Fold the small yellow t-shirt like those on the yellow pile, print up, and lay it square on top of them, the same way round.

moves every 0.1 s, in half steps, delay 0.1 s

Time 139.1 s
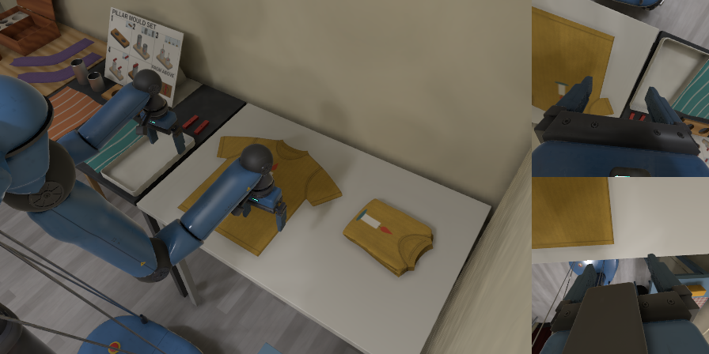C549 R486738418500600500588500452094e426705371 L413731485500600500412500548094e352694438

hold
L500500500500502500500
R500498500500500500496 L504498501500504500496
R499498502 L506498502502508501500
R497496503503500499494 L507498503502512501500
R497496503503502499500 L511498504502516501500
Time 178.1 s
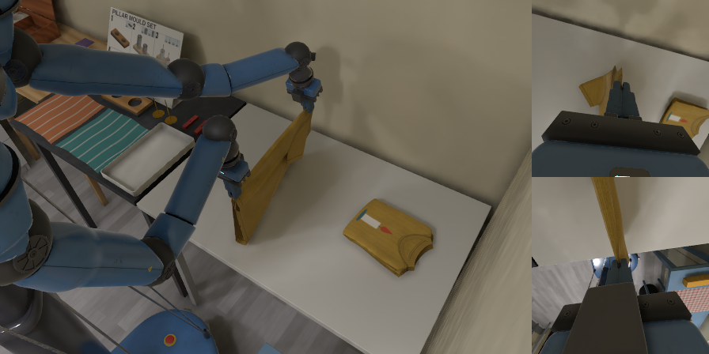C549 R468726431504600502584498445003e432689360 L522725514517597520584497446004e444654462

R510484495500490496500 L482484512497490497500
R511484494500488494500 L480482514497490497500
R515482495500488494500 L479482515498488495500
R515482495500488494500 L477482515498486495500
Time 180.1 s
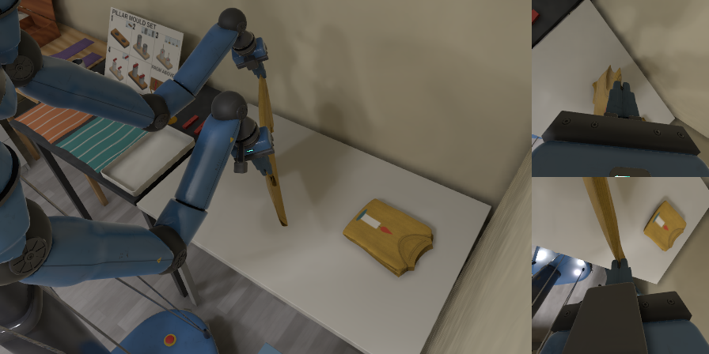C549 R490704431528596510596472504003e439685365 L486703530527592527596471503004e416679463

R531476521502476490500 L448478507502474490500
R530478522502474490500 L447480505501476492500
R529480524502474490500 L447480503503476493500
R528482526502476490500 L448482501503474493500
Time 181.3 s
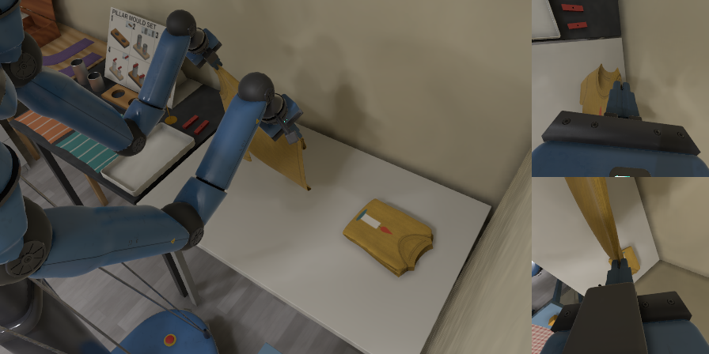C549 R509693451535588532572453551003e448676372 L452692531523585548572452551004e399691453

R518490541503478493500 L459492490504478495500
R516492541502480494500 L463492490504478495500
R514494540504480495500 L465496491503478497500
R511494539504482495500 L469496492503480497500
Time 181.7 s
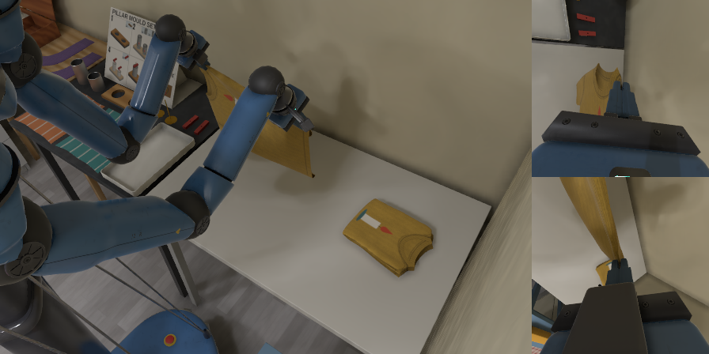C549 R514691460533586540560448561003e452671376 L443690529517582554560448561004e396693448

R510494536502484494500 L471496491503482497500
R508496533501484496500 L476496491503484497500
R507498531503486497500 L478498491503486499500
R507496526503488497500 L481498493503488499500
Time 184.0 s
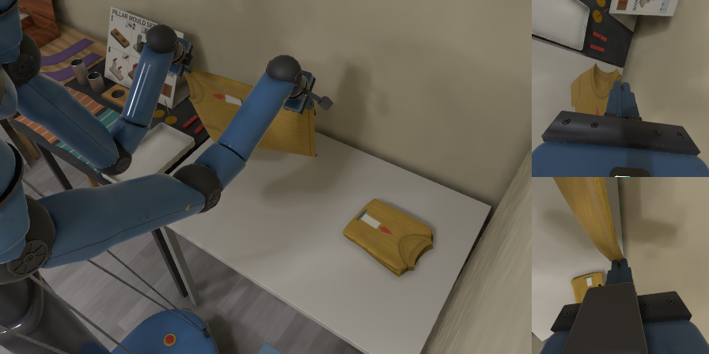C549 R518690476526582551540443572003e458661383 L432689525504579562540442571004e391696442

R513500477500504500500 L521498491501504498500 B502500511
R515500474500506500500 L524500488501506498500 B502499512
R516498470500506500500 L527500487500506500500 B502499513
R519498467501506498500 L529498486500506500500 B502500515
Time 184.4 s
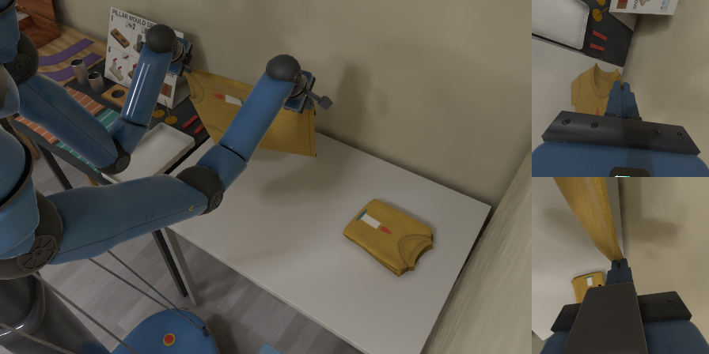C549 R518690476526582551541443572003e459663384 L432690525505579561540442571004e390696442

R521500463501506498500 L532498485500506500500 B503500517
R521500463500506500500 L534500485500506500500 B503499518
R523500462500508500500 L536500484500508500500 B503499519
R527500459500508500500 L537500482500508500500 B503500520
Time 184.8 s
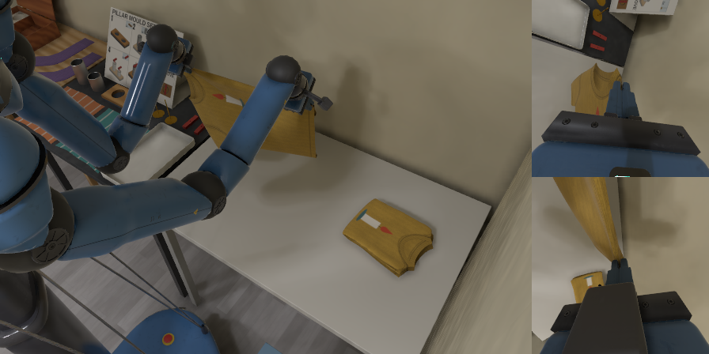C549 R518690476526582551540443571003e460667384 L432689524504579561540442571004e390695443

R526500456498508499500 L538498480500508500500 B503500520
R526498454498508499500 L540498481501508498500 B503500521
R525498454500508500500 L542500480501508498500 B503499522
R525500452500510500500 L545500479500510500500 B504499523
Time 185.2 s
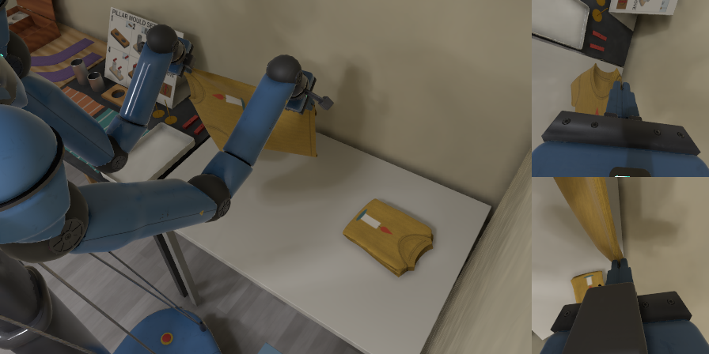C549 R518690476526582551540443572003e461670385 L432689524504579561540442571004e388695443

R528500451500510500500 L545498479500510500500 B504500523
R530500450500510500500 L545498479500510500500 B504500524
R530500452500510500500 L544500481498510499500 B503499524
R528500451498510499500 L545500479498510499500 B503499524
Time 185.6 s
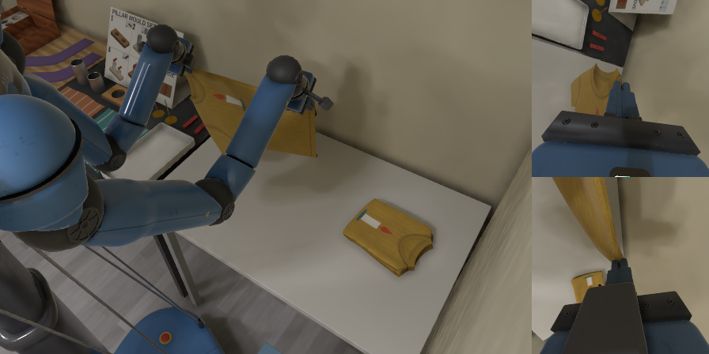C549 R518690476526582551541443571003e463674385 L432689524505579561541442571004e387694444

R529498449501508498500 L546498477500510500500 B504500524
R529498449500508500500 L543498478501508498500 B504500524
R527500453500510500500 L544500481501508498500 B504499523
R527500453498510499500 L545500479500510500500 B503499523
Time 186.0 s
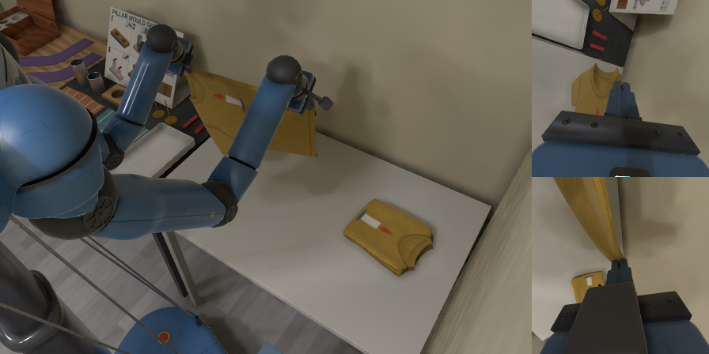C549 R518690476526582551540443571003e464678387 L432689524505579561540442571004e386694444

R527500453498508499500 L543498478500510500500 B503500522
R527498453500508500500 L540498479500508500500 B503500522
R525500454500508500500 L540500481500508500500 B504500521
R525500458500508500500 L539500483500508500500 B503499521
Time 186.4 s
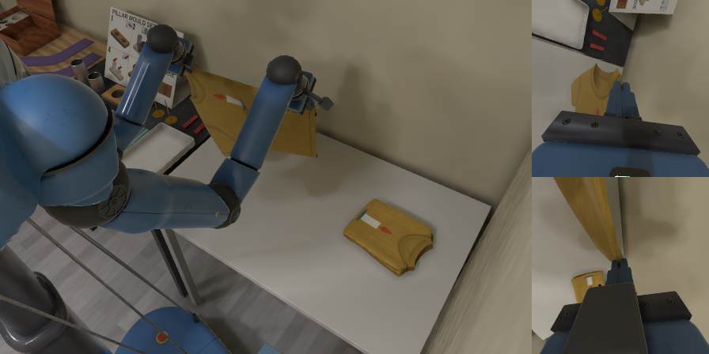C549 R518690476526582551541443572003e465681388 L432689524504579561541442571004e385693445

R524500460500508500500 L536500484501508498500 B503499520
R523498462500508500500 L534498483499508497500 B503499519
R521498463500508500500 L533498483498506499500 B503500517
R519500467501506498500 L532498485500506500500 B502500516
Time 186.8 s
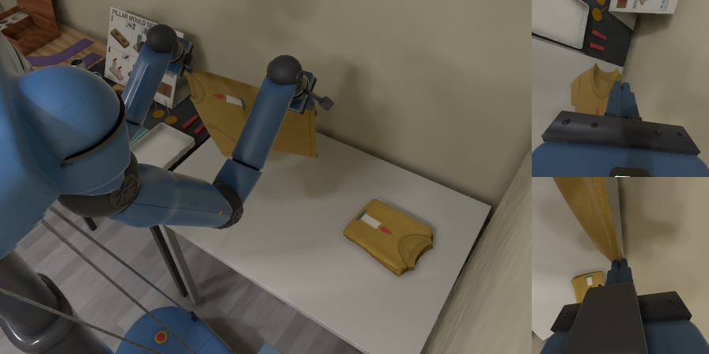C549 R519690476526582551541443571003e466683389 L432689524505579561540442571004e384693445

R516500470499506497500 L527500487500506500500 B502500515
R515498472498506499500 L524500488500506500500 B502500513
R515500474500504500500 L521500489500504500500 B502500512
R513500477500504500500 L519500490500504500500 B502500510
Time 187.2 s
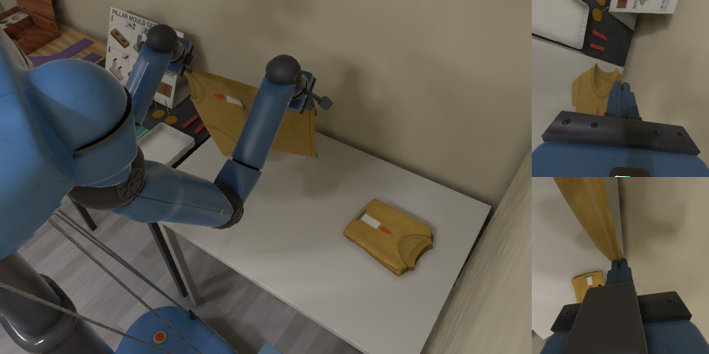C549 R518690476526582550541443572003e466685390 L432689524505579561541443571004e384692445

R512498481 L516498491 B502499509
R510498485500502500500 L515498495501502498500 B501499507
R507500488 L510498495501502498500 B500500506
R504500491500502500500 L507498494500502500500 B500500504
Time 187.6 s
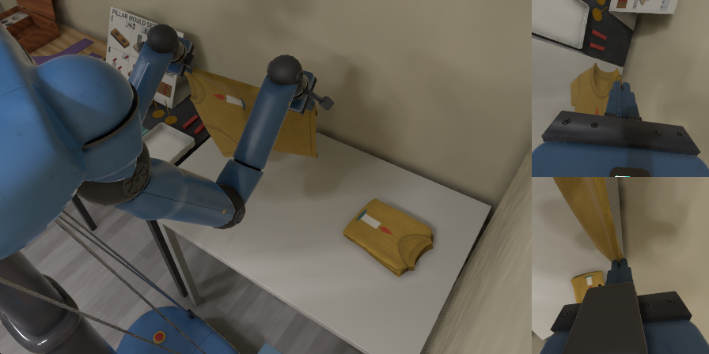C549 R519690476526582550540443572003e467686391 L432690525505579561540442571004e384692445

B501500503
R499498497 L500500500
hold
hold
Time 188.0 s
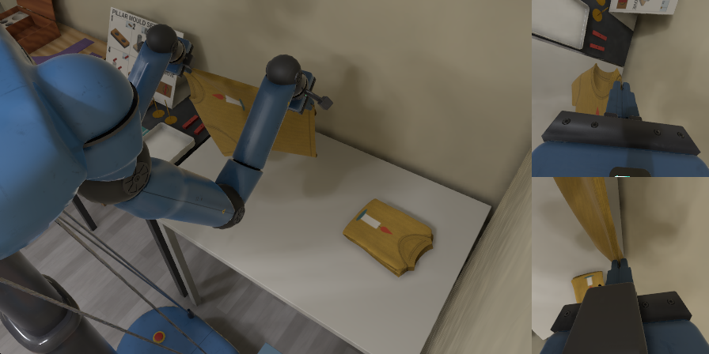C549 R518690476526582551541443572003e467686391 L432689525505579561540442571004e384692445

hold
hold
hold
hold
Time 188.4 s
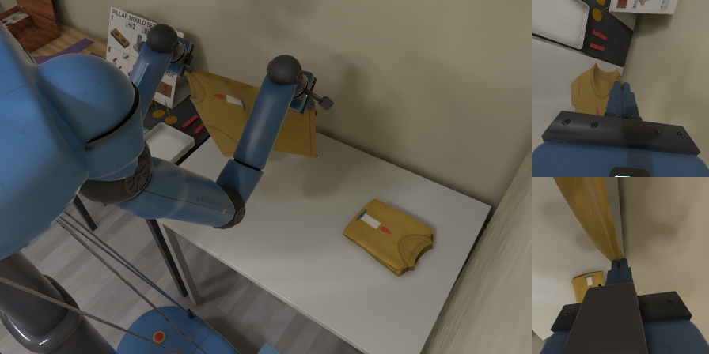C549 R518690476526582550541443572003e467686391 L432690525505579561540442571004e384692445

hold
R502500505 L499500504500498500500
R505502510501498498500 L498502506
R504500517501496498500 L498500510500496500500
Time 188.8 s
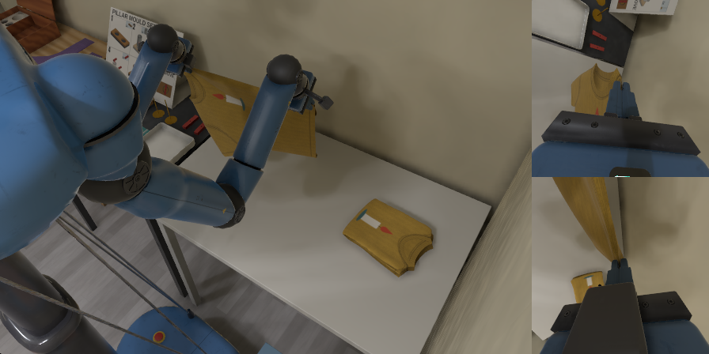C549 R519690476526582550541443572003e467686391 L432690525504579561540442571004e384692445

R504498523503496499500 L499500514
R505498530503496499500 L499500519501496498500
R507498537501496498500 L498500521503494499500
R507498542501494498500 L499498523503494499500
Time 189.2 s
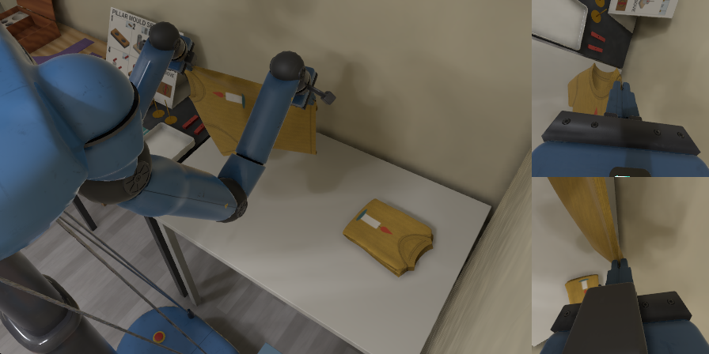C549 R520690483525582552538442572003e468684394 L432690529503579562538442572004e384691447

R508498544503494499500 L499498525503494499500
R508500546503494499500 L498500527503494499500
R508500546503492497500 L498498527503494499500
R508498544503492497500 L499498523503494499500
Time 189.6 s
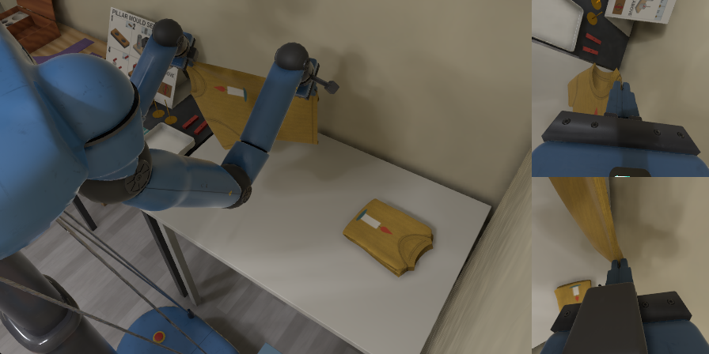C549 R522690493523581554534441573003e471680400 L432690534501578563534441573004e386690449

R508498540503494499500 L500498522503492499500
R508498535503494499500 L499500519503492499500
R508498533503494499500 L500498517503494499500
R507500531503496499500 L501500513503496499500
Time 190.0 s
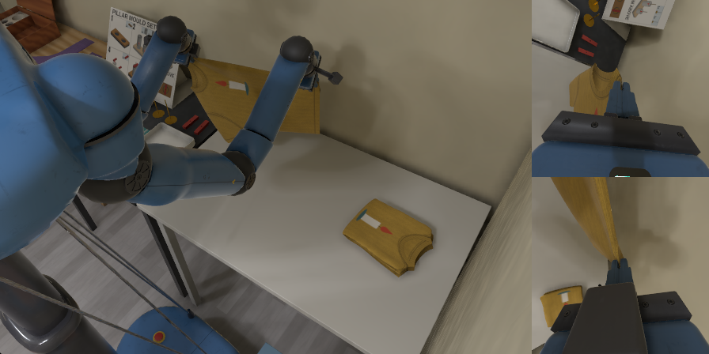C549 R524690502521580557530439574003e473675405 L432690539498577564530439574004e387688452

R507500526503496497500 L500502511503496499500
R508506524505494498500 L500508511503494497500
R506512524 L501512509503494497500
R505516521503496499500 L502516507503496499500
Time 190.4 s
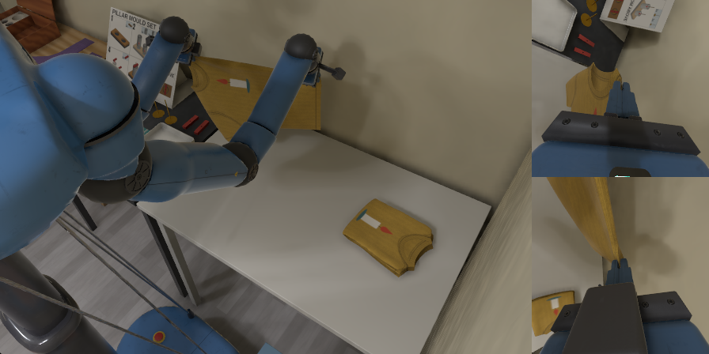C549 R525691507520578559527437573003e475672408 L432691542497575566527438573004e388688453

R504518517503496497500 L500520504503496499500
R504522512503496499500 L499522502503496499500
R503522508 L497522497
R501520503501496498500 L497520490502496501500
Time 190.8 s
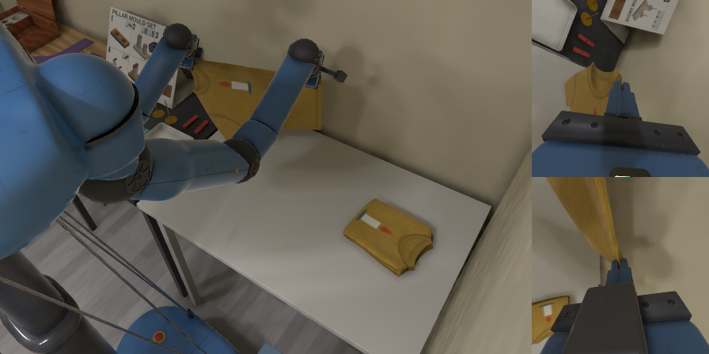C549 R526696511519577561524436573003e475670409 L432695543495574567524436573004e387688452

R500522496501496498500 L495522485
R499524491500496500500 L495524481500496500500
R498526489 L494524478
R497526486500498500500 L494526476500496500500
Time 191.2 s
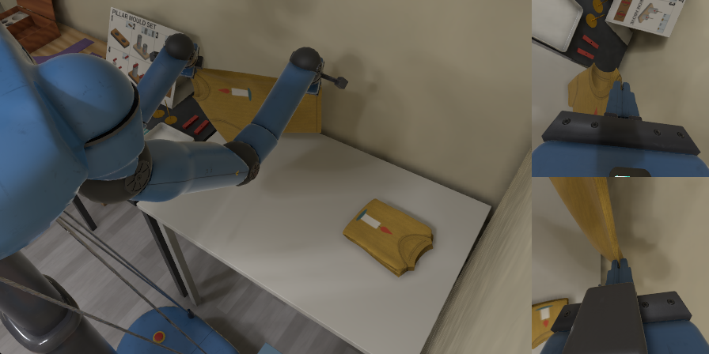C549 R526702511517577562522436574003e475671408 L431701540493574567522436573004e385690449

R496526483500496500500 L493528474
R497526481 L493528474500496500500
R497526481501498498500 L493526474
R494528483501496498500 L493526474
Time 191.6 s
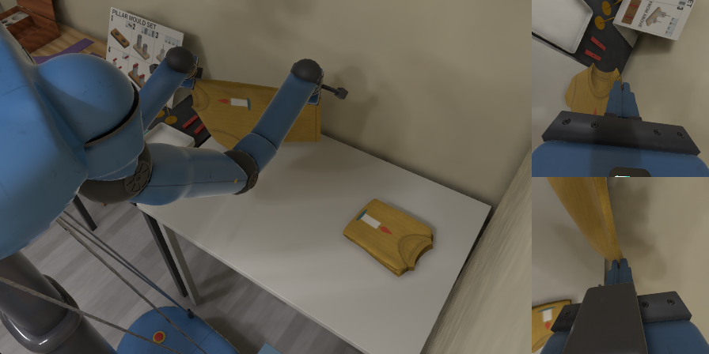C549 R526708507516577562521436574003e474674405 L430707534491574567521436574004e382693444

R496526483 L493526474501498498500
R497526481500498500500 L493528474501496498500
R495526481500498500500 L493528474500496500500
R495528479500498500500 L494526472
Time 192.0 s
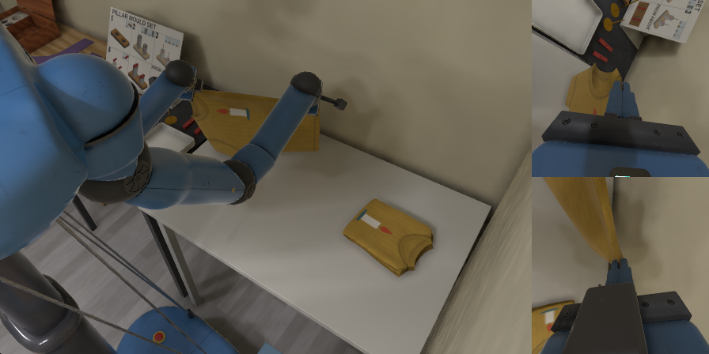C549 R525714504515577563519436574003e473678401 L429714528490574567519435574004e378695439

R496528477500498500500 L492526471498498499500
R494526476500498500500 L492526471
R494526478500498500500 L492528471500498500500
R494528476500498500500 L492528471
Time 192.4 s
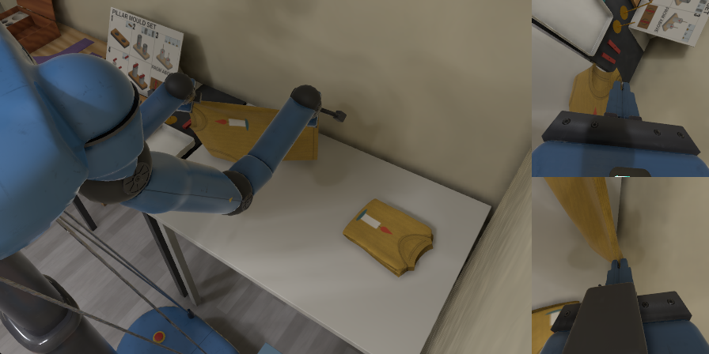C549 R524720499514577563518436574003e471682396 L427720522490574566518436575004e374697434

R495526474 L492528471500498500500
R493526474 L494524472
R495524474 L493524474
R493526474 L493526474
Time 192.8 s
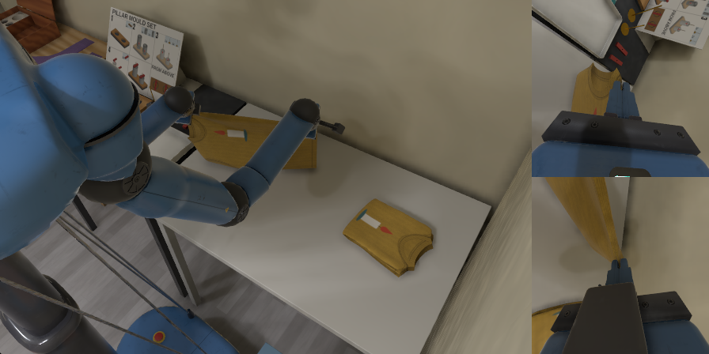C549 R522726493513577563518436575003e469685392 L426726516489574566518436575004e370698430

R493524474 L493526474
R494526472 L493524474
R493524474 L493524474
R494522476 L495524474
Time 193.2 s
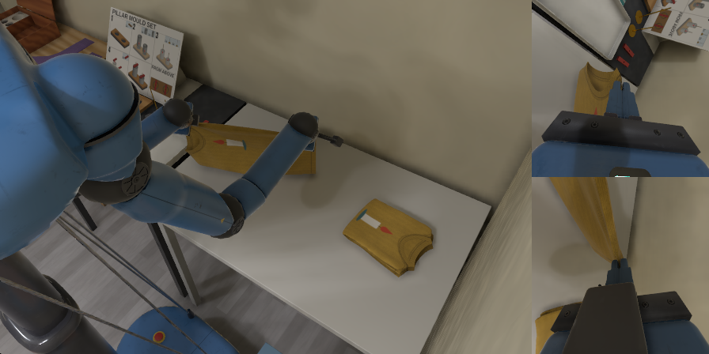C549 R521732487513577563518436575003e466688386 L424731510489574566518436575004e366699426

R494522476 L495522474
R495518479 L494518478
R495516481 L494516483
R498512484 L495514485
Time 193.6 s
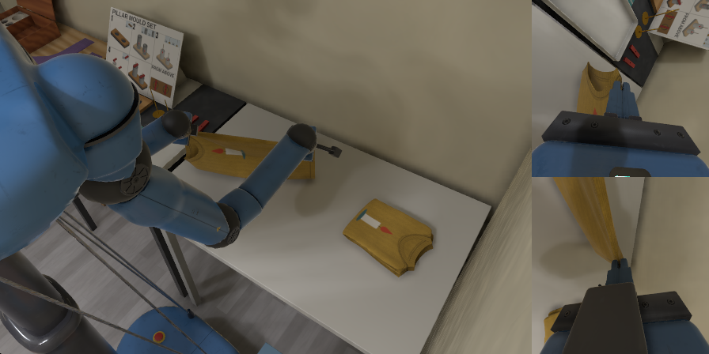C549 R520736483513577563518436575003e464691382 L423736505489574566518436575004e363699423

R499510487 L498510489
R497508490 L499506491
R498504495 L498504493
R499502497
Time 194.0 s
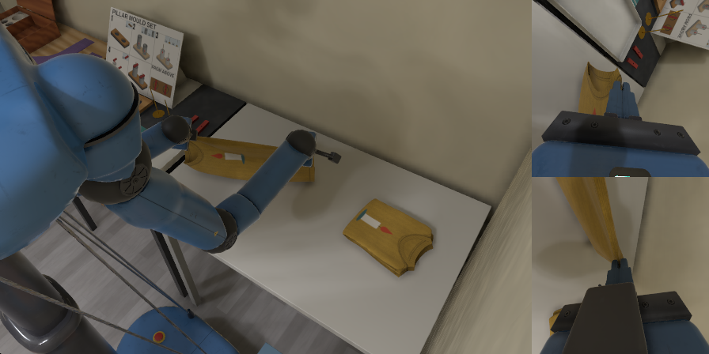C549 R519739480513577563518436575003e463692380 L423738503489574566518436575004e361699422

hold
hold
R500498500
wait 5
R500502496 L500502496
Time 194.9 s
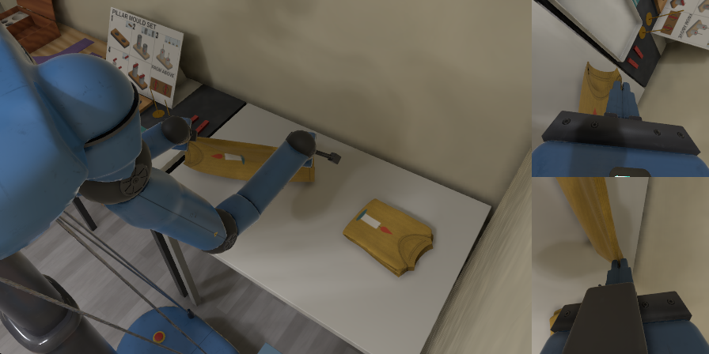C549 R519739480513577563518436575003e462692379 L422738502489574566518436575004e361699422

R498506493 L497506492
R496510488 L496512488
R497516481 L496516483
R494520476503500499500 L494520476503500499500
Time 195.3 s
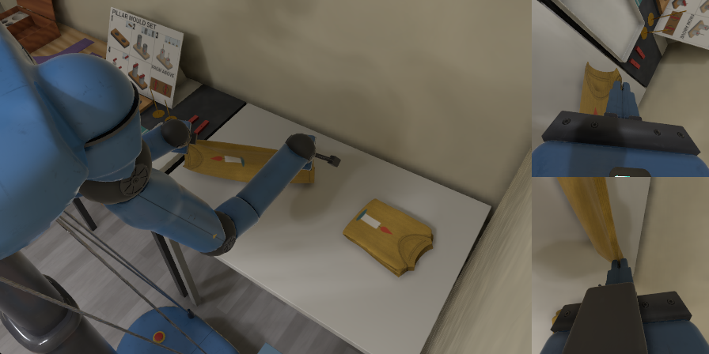C549 R519740478513577563518436575003e462693378 L422740501489574566518436575004e360699421

R494522472 L494522472
R493526467 L491526468
R492530467 L492530467
R490532466503498499500 L492532467503500499500
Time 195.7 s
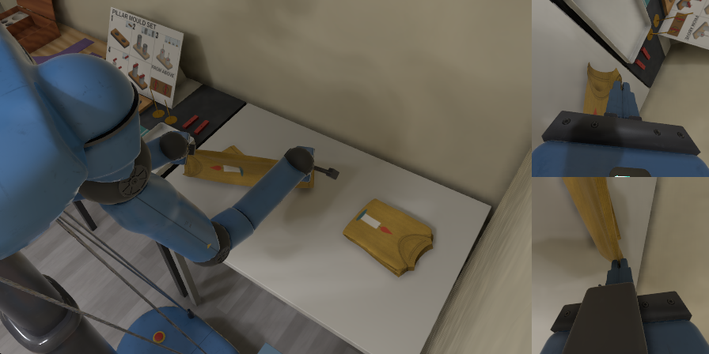C549 R517746471513576564518435574003e459695373 L421746494489573567518435574004e356699419

R492530467 L492530467
R494530466 L492530467
R493528467 L492530467
R492528467503500499500 L492528467
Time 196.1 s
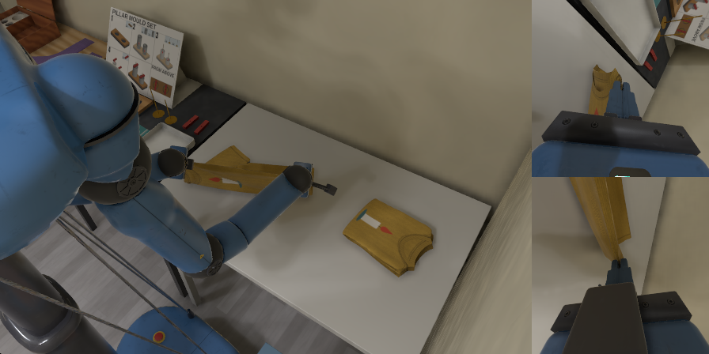C549 R515753464513575565517434573003e455697368 L419753486490572568517434573004e352699418

R492530467 L492528467503498499500
R493528467 L491528468
R493528469503500499500 L493528469
R493528469 L493528469503500499500
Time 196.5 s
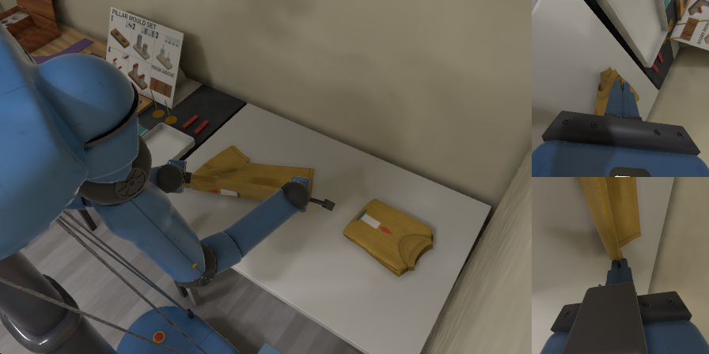C549 R514760457513574566517433572003e452698363 L417759479489571569517433572004e349699417

R491528468 L493528469
R493524469503500499500 L493526469
R493526469 L493526469500500500500
R495526470 L493526469503500499500
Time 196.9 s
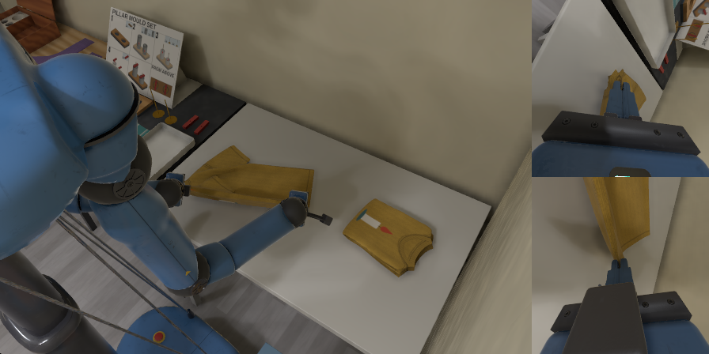C549 R512766450514573567517431571003e448699359 L415765472490570570516432571004e347699418

R495526470501500498500 L492524471
R494524472503500499500 L494524472
R493522474 L494522472500500500500
R493522474 L493522474
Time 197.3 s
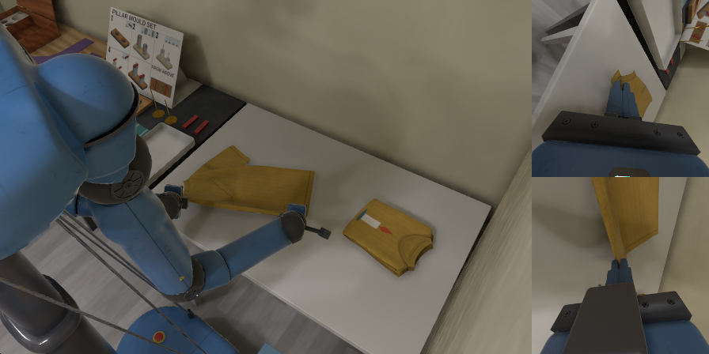C549 R511771444514572568516431570003e446699356 L414770467490570571516431570004e346699419

R493520474503500499500 L492522476503500499500
R496518477 L495518479
R495516481 L495516481
R495512485 L496514483
